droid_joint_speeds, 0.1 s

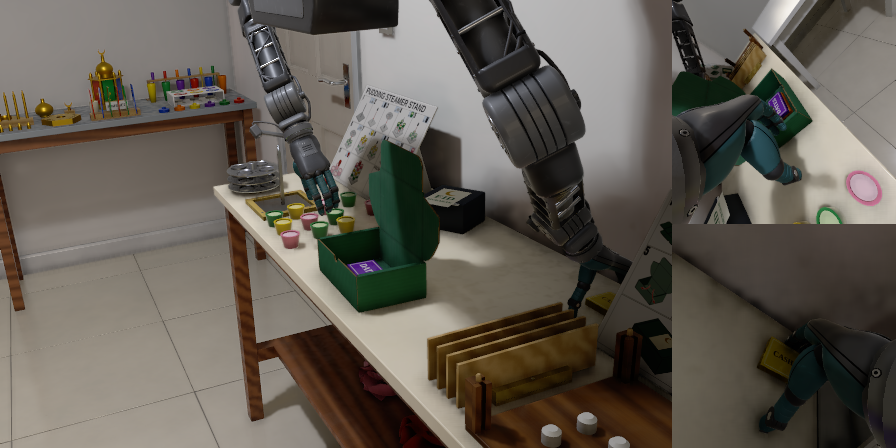R joints 4 47 -57 90 -16 -40 84, 388 -288 810, 2 -4 -100, 100 -8 3, 96, tips 15 -21 118, 21 107 123, 4 109 123, -13 109 120. L joints 0 78 -94 130 -34 -23 21, 42 216 927, 22 9 -97, 4 99 10, 66, tips 15 -7 125, 21 -87 125, 4 -87 126, -13 -88 122. Torso joints 594. Base. Camera -488 -1181 1427, 35 87 -35, 92 -40 -5

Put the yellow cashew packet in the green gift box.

[0.04, 0.00, 0.00, -0.01, 0.06, 0.00, -0.05, 0.00, 0.000, 0.013, 0.007, 0.000, -0.007, 0.010, 0.000, -0.009, 0.009, 0.000, -0.017, 0.007, 0.00, 0.00, 0.00, 0.00, 0.00, 0.00, 0.00, 0.32, 0.000, 0.000, 0.000, 0.000, 0.000, 0.000, 0.000, 0.000, 0.000, 0.000, 0.000, 0.000, 0.000, 0.000, 0.000, 0.00]
